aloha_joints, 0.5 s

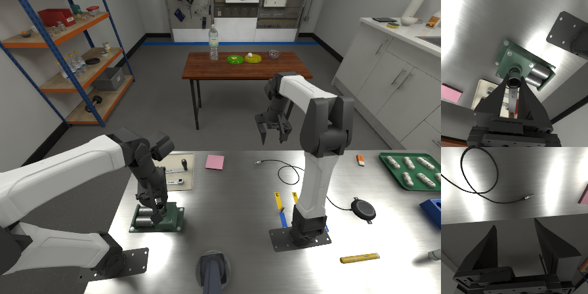R joints 1 24 76 79 89 1, 399 -294 118, 2 1 -100, 0 100 1, 75. L joints 42 -13 118 74 89 52, 173 145 113, -1 -3 -100, -16 99 -2, 25. Camera -81 -10 645, 67 -9 -74, -13 -99 0
[0.739, -0.229, 2.062, 1.297, 1.547, 0.903, 0.34, 0.011, 0.413, 1.334, 1.375, 1.557, 0.010, 1.00]

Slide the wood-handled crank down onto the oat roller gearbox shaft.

[0.739, -0.230, 2.101, 1.256, 1.547, 0.901, 0.20, 0.011, 0.413, 1.334, 1.375, 1.557, 0.010, 1.00]
